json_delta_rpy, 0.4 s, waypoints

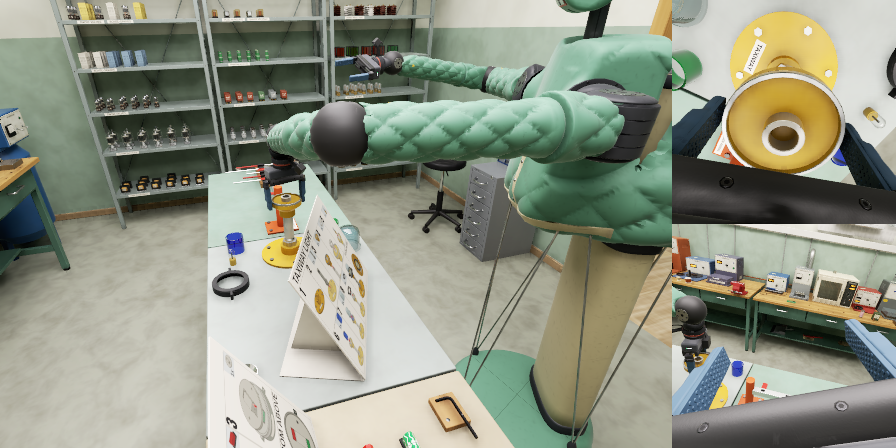R 721 -414 1330, 81 58 -7, 56 -74 37, 110. L 851 8 973, 0 0 -100, 74 68 0, 106. Base. Camera 478 1087 1474, 17 -87 -46, -98 -18 -2

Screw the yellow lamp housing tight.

{"right": {"position": {"x": 0.2, "y": 0.0, "z": -0.1}}, "left": {"position": {"x": 0.6, "y": -0.8, "z": -0.3}, "rotation": {"roll": 0.1, "pitch": 0.1, "yaw": 20.4}}}
